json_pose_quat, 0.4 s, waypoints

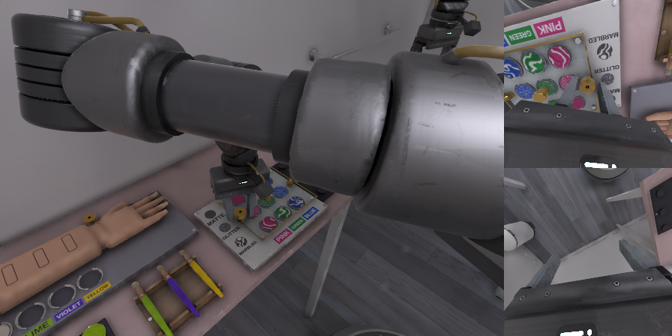R 506 -279 229, 0 0 -100, 0 100 0, 110. L 421 311 40, 0 0 -100, 14 99 0, 37. Base. Camera 20 497 521, 69 -37 -63, -45 -89 2
{"right": {"position": [0.506, -0.279, 0.229], "rotation": [0.001, 0.000, -1.000, 0.000], "gripper": 0.110}, "left": {"position": [0.421, 0.311, 0.040], "rotation": [0.000, 0.069, 0.998, 0.000], "gripper": 0.037}, "base": [0.000, 0.000, 0.000]}

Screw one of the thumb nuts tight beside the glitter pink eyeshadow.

{"left": {"position": [0.421, 0.311, 0.039], "rotation": [0.001, 0.068, 0.998, 0.001], "gripper": 0.019}}
